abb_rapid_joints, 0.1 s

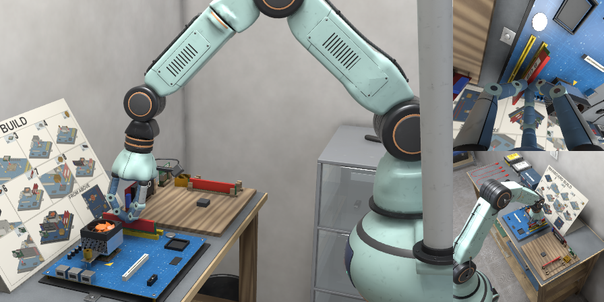R joints -13 32 97 8 34 -78, 531 152 64, 14 14 -98, 8 99 15, 0, tips 0 -10 144, 4 5 145, -5 5 142. Torso joints 283. Base. Camera 3 1193 605, 27 -91 -32, -96 -28 0
MoveAbsJ [-13.0,32.2,97.0,7.5,34.0,-77.9], vmax, fine, tool0;
g_MoveTo 0.0;
Set_thumb [0.0,-10.3,144.4];
Set_index [4.4,4.8,145.2];
Set_middle [-4.8,4.9,142.4];
Set_torso [283.1];
Set_base [0.0,0.0,0.0];

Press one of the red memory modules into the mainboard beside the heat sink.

MoveAbsJ [-12.9,33.8,96.8,7.9,32.9,-78.3], vmax, fine, tool0;
g_MoveTo 42.3;
Set_thumb [-1.0,20.6,121.4];
Set_index [-30.1,-20.2,104.2];
Set_middle [27.1,-15.3,108.7];
Set_base [0.1,0.0,0.0];
